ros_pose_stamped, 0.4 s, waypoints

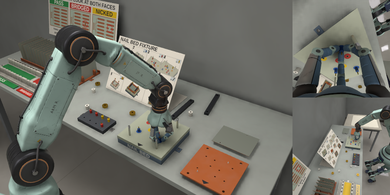R 356 -275 55, -1 1 -100, -20 98 1, 13, tips 0 -14 146, 13 7 146, -14 7 146. Base. Camera -463 -574 853, 76 32 -56, 37 -93 -4
pose: {position: {x: 0.3564, y: -0.2755, z: 0.0553}, orientation: {x: 0.102, y: -0.995, z: -0.004, w: 0.004}}
gripper: {position: 0.0133}
thumb: {thumb_x: 0.0000, thumb_y: -0.0138, thumb_z: 0.1456}
index: {index_x: 0.0128, index_y: 0.0070, index_z: 0.1460}
middle: {middle_x: -0.0137, middle_y: 0.0074, middle_z: 0.1458}
base: {forward: 0.0000, left: 0.0000, turn_left: 0.000}

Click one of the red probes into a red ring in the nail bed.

pose: {position: {x: 0.3564, y: -0.2755, z: 0.0613}, orientation: {x: 0.100, y: -0.995, z: -0.002, w: 0.003}}
gripper: {position: 0.0195}
thumb: {thumb_x: 0.0000, thumb_y: -0.0178, thumb_z: 0.1466}
index: {index_x: 0.0155, index_y: 0.0084, index_z: 0.1466}
middle: {middle_x: -0.0150, middle_y: 0.0079, middle_z: 0.1459}
